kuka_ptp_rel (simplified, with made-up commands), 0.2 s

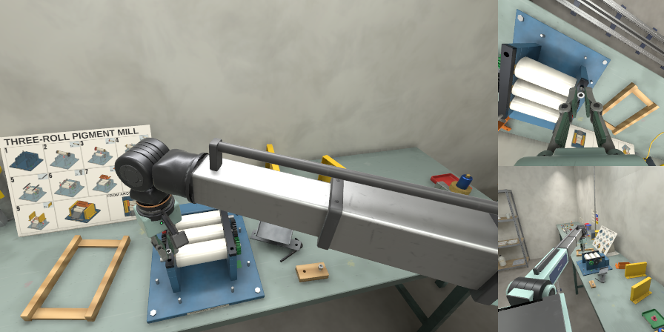R joints 30 93 178 179 0 -93 -149, 755 -410 165, 0 0 -100, 88 48 0, 12. Torso joints 715. Base. Camera 666 -21 648, -19 -79 -58, -98 22 1

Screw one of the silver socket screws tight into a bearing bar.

PTP_REL {A1 0.00, A2 -0.28, A3 0.4, A4 0.4, A5 0.00, A6 0.29, A7 0.00}
GRIP(0.0)
